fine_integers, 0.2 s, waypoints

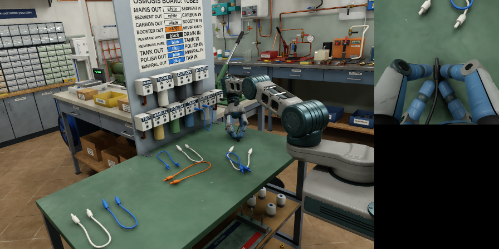R 589 -96 23, -41 41 -81, 91 11 -41, 22, tips 0 -23 158, 21 0 158, 0 18 156, -18 0 156. Base. Camera -133 903 538, 69 -64 -34, -70 -71 -8
58854,-9575,2336,-17684,-17915,-50,2222,0,-2275,15773,2144,0,15758,0,1847,15624,-1784,0,15639,0,0,0

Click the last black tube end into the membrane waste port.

58997,-9748,1927,-17682,-17913,-18,1551,0,-1675,15773,1644,0,15758,0,1730,15743,-1484,0,15739,6,1,1
